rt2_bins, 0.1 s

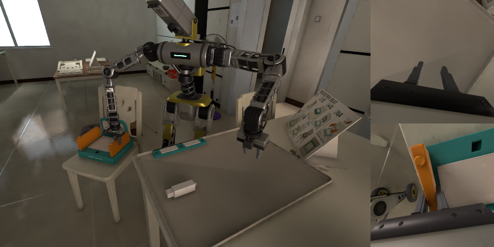R 224 -439 578, 0 0 -100, 9 -100 0, 20. L 394 456 864, -33 11 -94, 31 95 0, 45. Base. Camera 1109 437 1335, -83 -33 -46, -38 92 2

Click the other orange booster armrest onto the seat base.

0 128 128 128 128 128 128 254 128 128 128 128 128 128 151 128 128 128
